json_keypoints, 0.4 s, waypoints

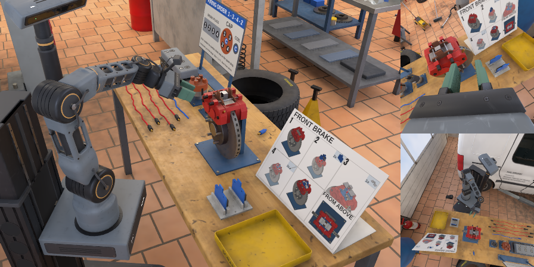R 345 281 363, 87 11 -48, 12 -99 -1, 32. Base. Camera 477 -884 1034, -7 81 -58, 100 8 -1
{"arm": {"points": [240.4, 268.2, 419.8, 342.1, 306.9, 362.9, 348.2, 254.9, 362.5]}, "base": [0.0, 0.0, 0.000]}

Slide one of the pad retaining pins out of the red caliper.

{"arm": {"points": [262.9, 328.5, 393.2, 338.0, 398.3, 325.6, 362.8, 352.2, 325.7]}}
